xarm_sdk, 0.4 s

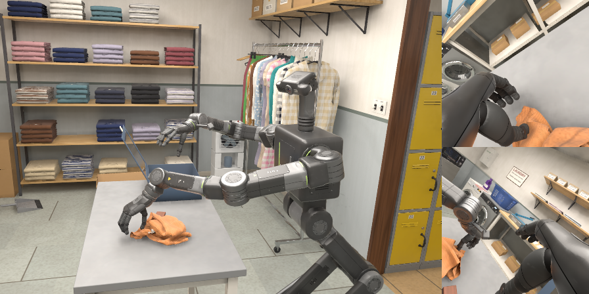R 518 -251 282, 43 37 -82, 63 53 57, 96, tips 15 -12 123, 21 106 124, 4 106 125, -13 107 122, -28 104 102. L 683 -13 39, 0 0 -100, -99 -14 0, 44, tips 15 -17 124, 21 -77 125, 4 -77 125, -12 -77 122, -27 -79 109. Base. Camera 683 1308 713, -23 -94 -26, -97 23 4
right.set_servo_cartesian([517.5, -251.3, 281.7, 145.4, 0.1, 130.1])
right.set_gripper_position(850)
right.move_thumb(15.0, -12.1, 123.1)
right.move_index(21.1, 105.7, 124.2)
right.move_middle(4.0, 106.3, 125.3)
right.move_ring(-12.5, 106.7, 121.6)
right.move_little(-28.2, 104.4, 102.2)
left.set_servo_cartesian([682.9, -13.1, 39.0, 179.9, 0.2, -82.1])
left.set_gripper_position(391)
left.move_thumb(15.1, -17.4, 124.1)
left.move_index(20.9, -76.7, 125.1)
left.move_middle(4.2, -76.6, 125.3)
left.move_ring(-12.3, -77.4, 121.7)
left.move_little(-27.4, -79.0, 109.5)
base.move(0.0, 0.0, 0.0)

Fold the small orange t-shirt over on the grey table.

right.set_servo_cartesian([517.6, -251.4, 281.4, 145.4, 0.1, 130.1])
right.move_thumb(14.9, -12.0, 123.1)
right.move_ring(-12.6, 106.7, 121.6)
left.set_servo_cartesian([682.6, -13.0, 37.1, 179.7, -0.2, -81.6])
left.set_gripper_position(396)
left.move_thumb(15.2, -17.3, 124.0)
left.move_index(20.9, -76.4, 125.2)
left.move_middle(4.2, -76.9, 125.4)
left.move_ring(-12.4, -77.2, 121.6)
left.move_little(-27.5, -79.3, 109.3)
base.move(0.0, -0.1, 0.0)
